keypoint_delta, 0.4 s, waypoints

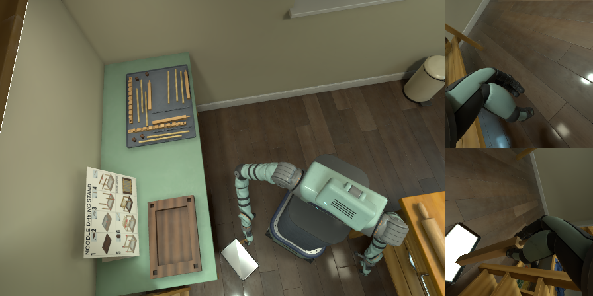R 29 1828 202, -31 94 -15, 41 -1 -91, 11, tips 15 29 105, 19 55 108, 3 48 104. L 730 1935 50, -1 98 20, -4 -20 98, 32, tips 13 -17 104, 18 -60 105, 3 -63 105. Base. Camera 2300, -6 91 41, 100 6 0

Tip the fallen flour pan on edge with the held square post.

R501514502503500491495500510t503519493i498486496m500497499 L501512502500501496499499505t500501500i500500500m500500500 B500500500
